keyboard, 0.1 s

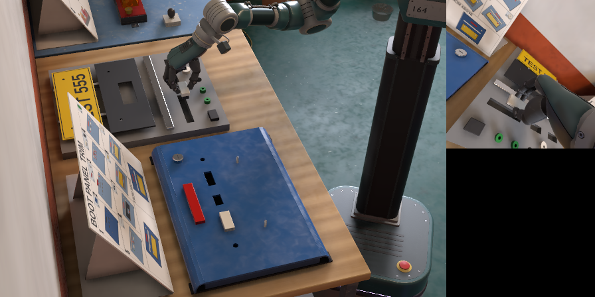R -95 1167 1496, -1 100 0, -96 -1 -27, 20, tips 15 29 124, 24 64 125, 6 64 125, -10 42 56, -22 42 51. Base. Camera 1271, 1 68 73, 100 -1 0

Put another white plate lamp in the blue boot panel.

> d6 s23 x15
